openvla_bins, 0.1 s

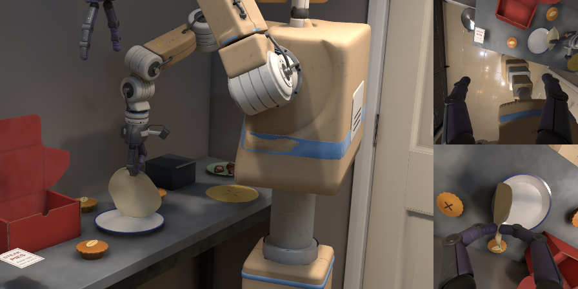R -214 85 1835, -5 96 26, -21 24 -95, 0, tips 0 -22 130, 0 -5 128. L -240 -199 1446, -4 96 26, 30 -24 92, 126, tips 0 75 146, 0 -74 147. Base. Camera 681, 3 -97 -26

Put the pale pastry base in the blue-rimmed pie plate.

126 136 123 128 128 128 0 128 128 128 128 128 128 128 128 128 128 128 128 255 128 128 128 128 128 128 128 128 128
